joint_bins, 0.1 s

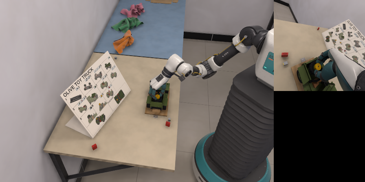R joints 18 27 114 19 -91 19, 497 -355 891, 0 0 -100, 98 -18 0, 21, tips 15 27 124, 24 64 125, 6 63 125, -10 40 65, -21 39 59. Torso joints 311. Base. Camera 1146 373 1877, -41 -59 -70, -82 58 -1

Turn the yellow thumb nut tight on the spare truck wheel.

128 127 128 125 128 130 49 128 128 128 127 130 128 128 129 128 128 128 128 128 128 128 128 128 128 128
